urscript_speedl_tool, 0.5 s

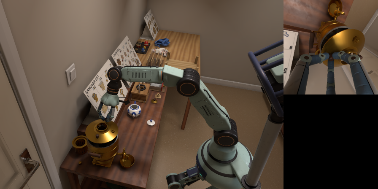R -142 774 788, -20 92 -33, -40 -38 -83, 9, tips 0 -13 143, 11 6 143, -10 6 143. Base. Camera 1039, 4 61 79, 100 -6 0

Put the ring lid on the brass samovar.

speedl(in_tool([0.003, -0.021, 0.048, 0.00, 0.00, 0.00]), a=5)
rq_move(231)
set_thumb([0.000, 0.000, 0.000])
set_index([0.000, 0.000, 0.000])
set_middle([0.000, 0.000, 0.000])
set_base([0.000, 0.000, 0.000])
